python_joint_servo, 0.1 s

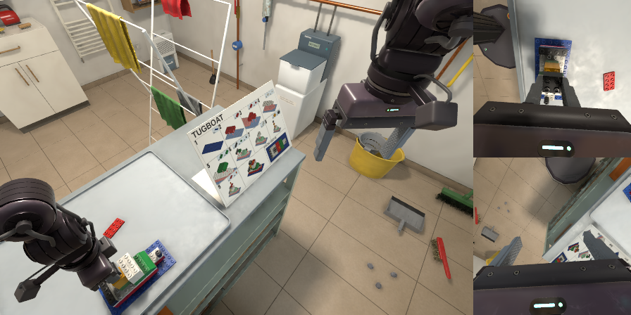R joints -14 141 41 121 -72 49 155, 386 -216 424, 0 0 -100, 0 100 0, 110. L joints 93 82 -114 136 -75 -15 95, 289 293 131, 0 1 -100, 73 68 0, 30. Torso joints 857. Base. Camera 132 -2 706, 66 -3 -75, -4 -100 0
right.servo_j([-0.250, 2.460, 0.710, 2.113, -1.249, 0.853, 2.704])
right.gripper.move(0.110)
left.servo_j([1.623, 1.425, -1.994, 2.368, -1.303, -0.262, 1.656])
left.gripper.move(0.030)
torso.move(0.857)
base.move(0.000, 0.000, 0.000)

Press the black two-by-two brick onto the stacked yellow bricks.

right.servo_j([-0.248, 2.459, 0.711, 2.115, -1.250, 0.853, 2.705])
left.servo_j([1.617, 1.431, -1.997, 2.372, -1.296, -0.273, 1.660])
left.gripper.move(0.000)
